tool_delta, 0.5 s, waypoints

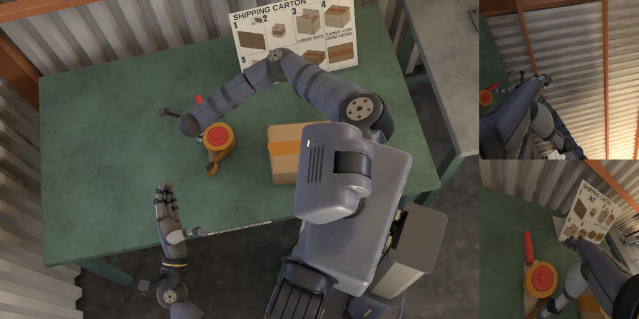R -286 1508 754, -5 100 2, 39 0 92, 96, tips 15 -29 113, 21 122 114, 4 123 114, -13 124 111, -28 118 92. L -268 1154 361, 63 -50 60, 64 -11 -76, 96, tips 15 36 106, 22 -130 107, 4 -130 108, -12 -131 104, -31 -125 83. Base. Camera 1674, -11 92 37, 99 12 0

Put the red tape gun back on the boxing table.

R500499493500499498500t500500500i500500500m500500500r500500500l500502498 L500500500t500500500i500500500m500500500r500501500l500500500 B500500500
